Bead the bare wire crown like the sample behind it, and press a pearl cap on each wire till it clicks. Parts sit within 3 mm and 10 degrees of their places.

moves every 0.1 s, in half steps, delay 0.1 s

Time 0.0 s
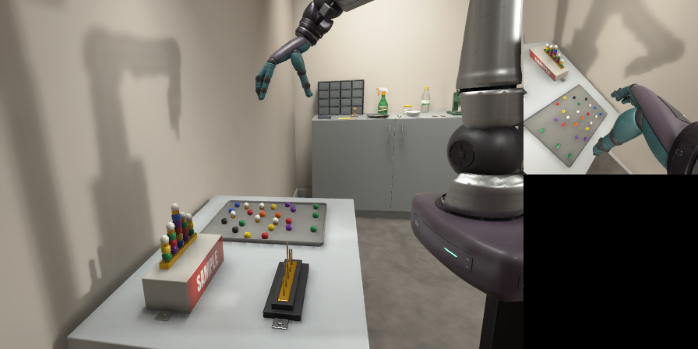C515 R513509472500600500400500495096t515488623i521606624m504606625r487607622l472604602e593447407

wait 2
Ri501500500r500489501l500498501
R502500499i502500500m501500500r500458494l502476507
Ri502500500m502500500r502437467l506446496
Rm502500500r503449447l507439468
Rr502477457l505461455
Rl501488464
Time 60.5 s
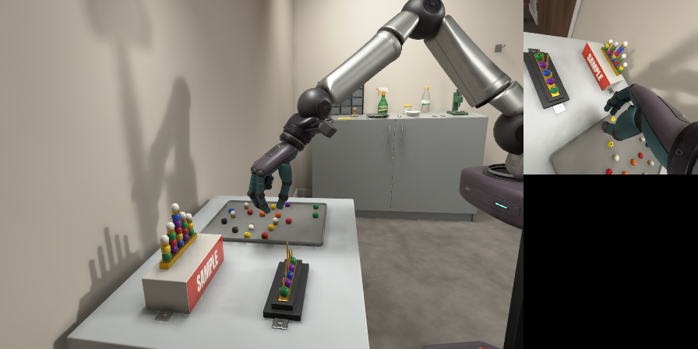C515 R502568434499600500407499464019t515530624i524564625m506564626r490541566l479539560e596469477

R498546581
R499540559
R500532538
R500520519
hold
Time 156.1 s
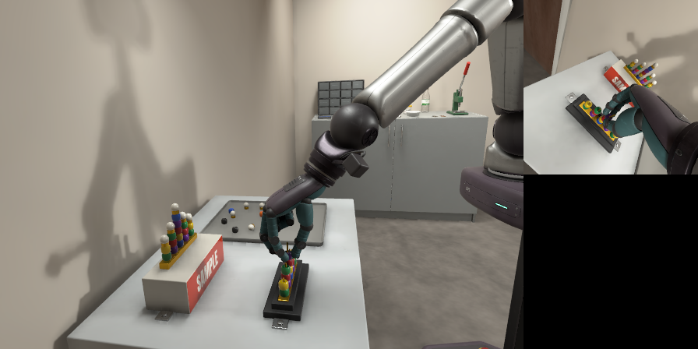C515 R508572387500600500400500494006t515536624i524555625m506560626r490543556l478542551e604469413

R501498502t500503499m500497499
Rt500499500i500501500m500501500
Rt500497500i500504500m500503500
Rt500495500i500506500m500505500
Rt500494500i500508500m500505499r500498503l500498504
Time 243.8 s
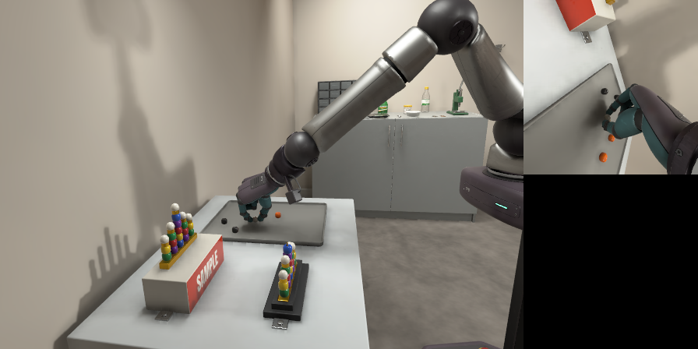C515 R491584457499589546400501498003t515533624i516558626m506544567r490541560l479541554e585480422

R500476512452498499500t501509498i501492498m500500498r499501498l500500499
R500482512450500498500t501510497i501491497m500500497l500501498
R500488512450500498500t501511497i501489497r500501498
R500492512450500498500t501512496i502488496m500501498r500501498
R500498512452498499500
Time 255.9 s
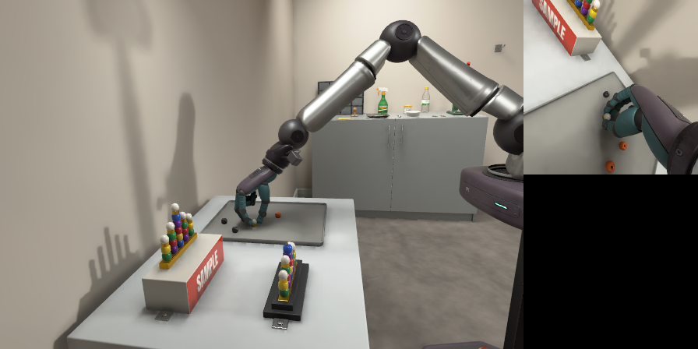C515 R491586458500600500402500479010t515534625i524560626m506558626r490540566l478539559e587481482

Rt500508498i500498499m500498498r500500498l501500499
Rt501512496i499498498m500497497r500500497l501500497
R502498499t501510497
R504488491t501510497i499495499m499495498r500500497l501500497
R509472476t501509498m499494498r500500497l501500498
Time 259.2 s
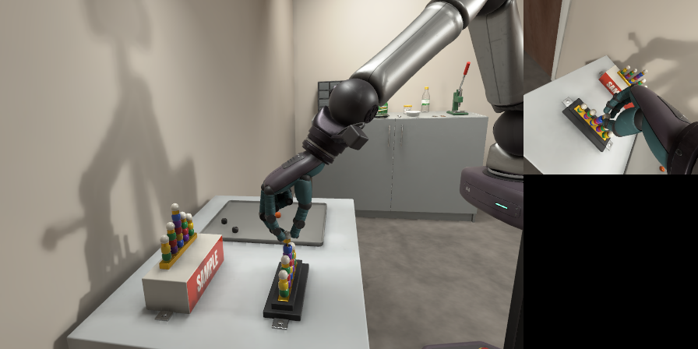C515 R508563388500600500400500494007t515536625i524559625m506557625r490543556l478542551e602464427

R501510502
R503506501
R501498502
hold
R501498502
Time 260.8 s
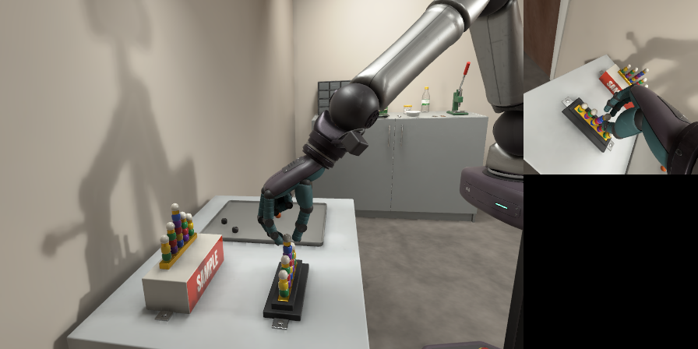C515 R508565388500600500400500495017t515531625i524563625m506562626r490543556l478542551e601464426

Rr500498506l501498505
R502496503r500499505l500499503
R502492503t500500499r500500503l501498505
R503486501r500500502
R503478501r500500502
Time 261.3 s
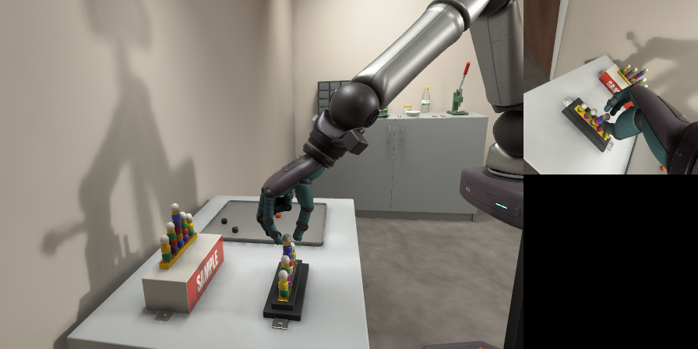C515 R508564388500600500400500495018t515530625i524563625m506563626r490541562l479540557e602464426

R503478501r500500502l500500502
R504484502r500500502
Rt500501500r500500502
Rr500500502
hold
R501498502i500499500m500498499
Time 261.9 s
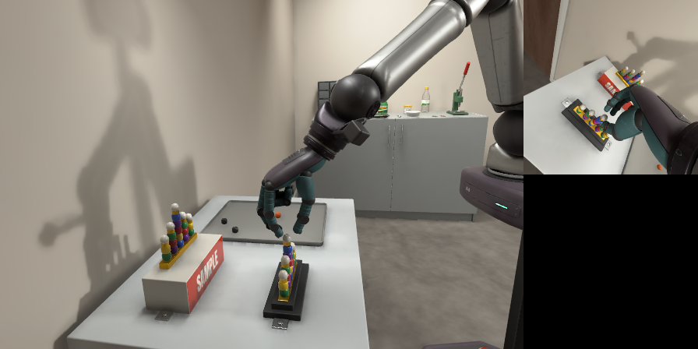C515 R508561388500600500400500495017t515531624i524563625m506563626r490540566l479539559e603463427

Rt500504500i500495500m500494499
hold
Ri500495500m500496500
Rt500503500i500495500m500496500
Rt500503500i500495500m500496500
Rt500503500i500494500m500496500
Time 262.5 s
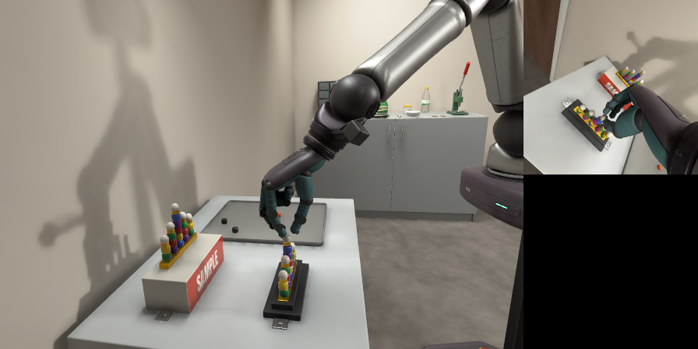C515 R508561388500600500400500495004t515536624i524555626m506555625r490540566l479539559e603463427

Rt500504500m500496500
Rt500504500m500497500
R501502502t500504500
R501506502t500504500
R501512502t500503499i499497499m500498499
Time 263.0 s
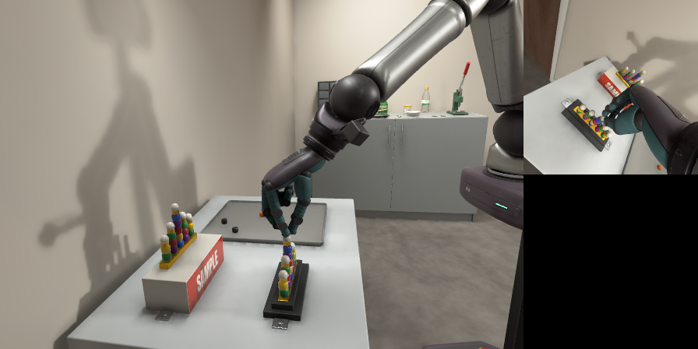C515 R508561388500600500400500495000t515540624i524551626m506551625r490540566l479539559e603463427

R504518502t501508497i498495498m500496498r500500497l500500498
R503522501t501510496i498494498m500495498l501500497
R506524501i498493498r500500497
R504524502t501506498i499495498m500499500r500500497l501500498
Rl500500498
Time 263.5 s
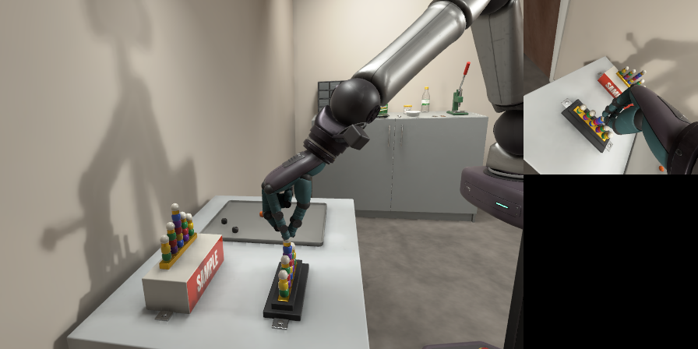C515 R508563388499600500400499495000t515541624i524550625m506547623r490540562l479539556e602464426

R504522502r500501497l500500498
hold
hold
R504500502i499496499l500501500
R507476503t500500499i500502500m500506501r499500502l500500501
R521444508t500490500i501512501m501515502l500500502
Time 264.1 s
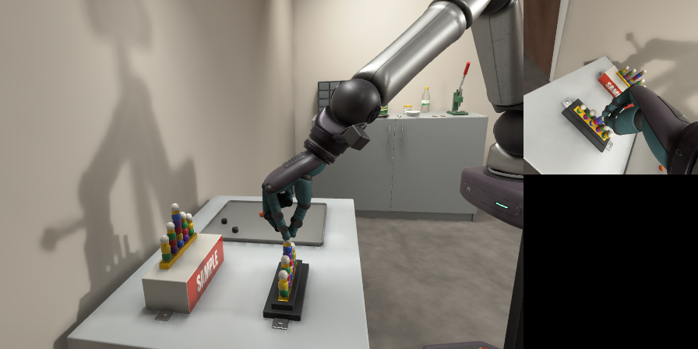C515 R508562388500600500400500495000t515541624i524550626m506550624r490541560l479540555e603464427

R538416516t500484501i500518500m500517501
R561408526t500485501i501517501m500516501r500500502l500500502
R570418530i499510499r500500502
R569444528m500504500r500500502l500500502
R560468524r500500502
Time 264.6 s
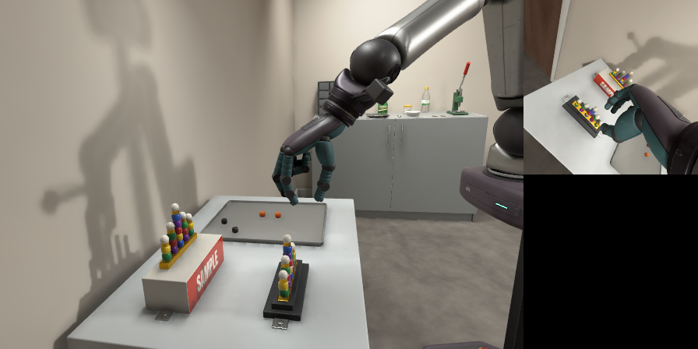C515 R518547391499600500400499495029t515525624i524569626m506569625r490541563l478540557e613456433

R541494517r500500502
R525510510499500498500l501500501
R510512505r500499501
R505508504r500499501
hold
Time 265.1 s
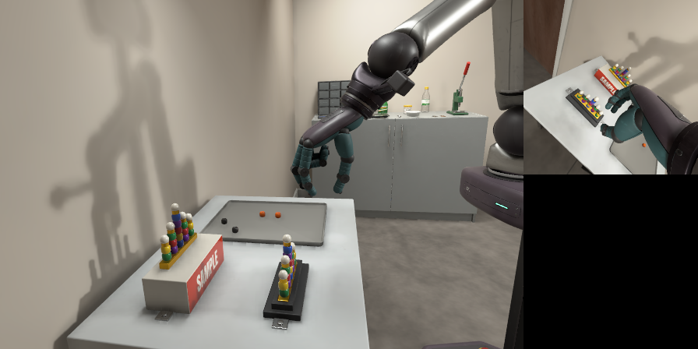C515 R524546394500600500400500495030t515524624i524570625m506569625r490540566l479540559e621453436

hold
hold
hold
hold
hold
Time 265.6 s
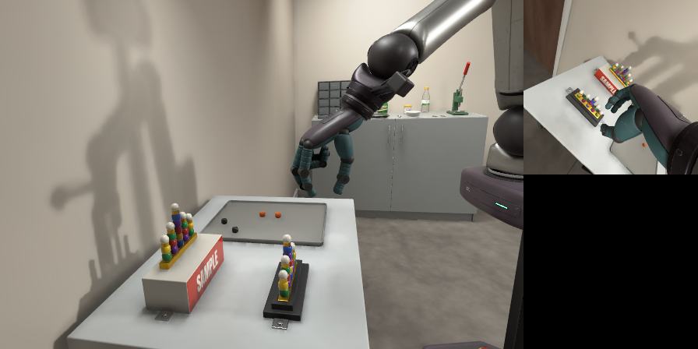C515 R525546394500600500400500495030t515524624i524570625m506569625r490540566l479540559e621453436

hold
hold
hold
hold
hold
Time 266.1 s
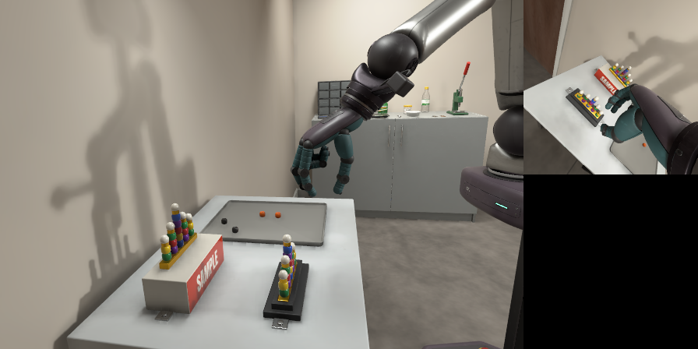C515 R525546394500600500400500495030t515524624i524570625m506569625r490540566l479540559e621453436

done
